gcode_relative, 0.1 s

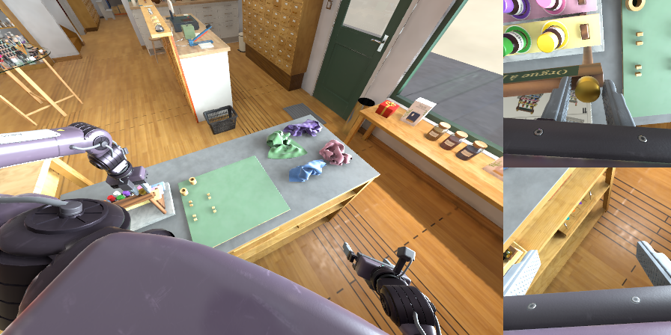R 370 -259 233, 64 0 -77, 1 -100 0, 110. L 245 570 246, 0 0 -100, 61 -79 0, 35. Base. Camera 120 33 835, 56 25 -79, 41 -91 0

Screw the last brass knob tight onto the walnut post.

T2 G91 G1 X-0.2 Y-0.4 Z0.0 A0.0 B0.0 C10.7 S34.9
